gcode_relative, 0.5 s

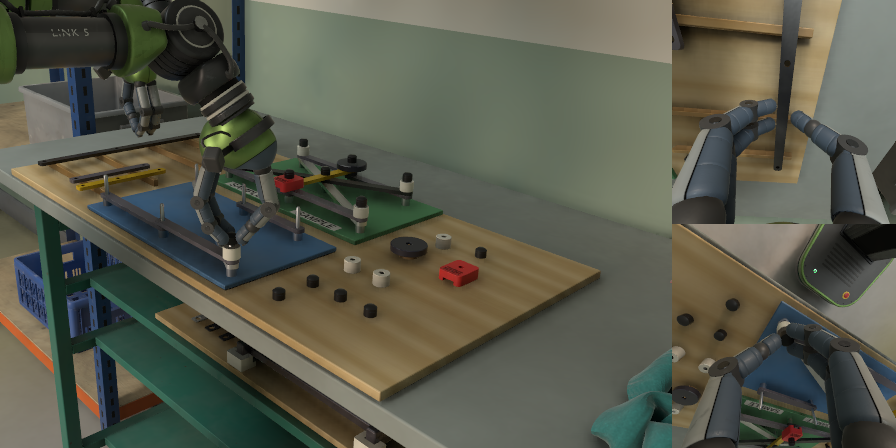R 347 -277 79, -3 5 -100, -60 80 6, 4, tips 0 -11 145, 12 11 146, -12 10 146. L 541 287 64, 0 0 -100, 1 100 0, 15, tips 0 16 143, 12 -16 145, -12 -16 145. Base. Camera -155 -964 429, 65 66 -37, 72 -69 4

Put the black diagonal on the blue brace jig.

T1 G91 G1 X-0.2 Y0.0 Z-5.6 A0.0 B0.0 C0.0 S0.0
T2 G91 G1 X0.8 Y0.1 Z-6.6 A0.0 B0.0 C0.0 S10.4
T2 M100 (thumb) 0.0 -0.4 0.4
T2 M100 (index) 0.0 0.9 0.3
T2 M100 (middle) 0.0 0.9 0.1
